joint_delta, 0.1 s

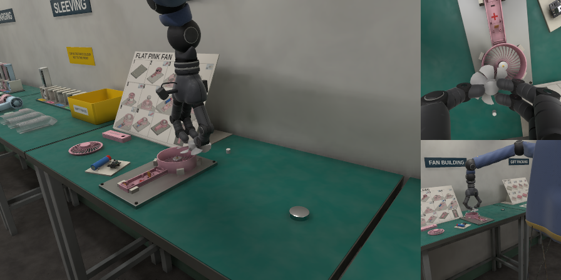R joints 107 -3 -111 82 -71 20 89, 755 224 72, -1 0 -100, 5 100 0, 19, tips 0 -22 159, 15 19 160, -15 19 160. Torso joints 595. Base. Camera 360 -445 376, 52 78 -36, 81 -58 -7

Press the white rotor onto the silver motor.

R514481492523522512561485t500506498i500496498m500496498 T499 B500500500
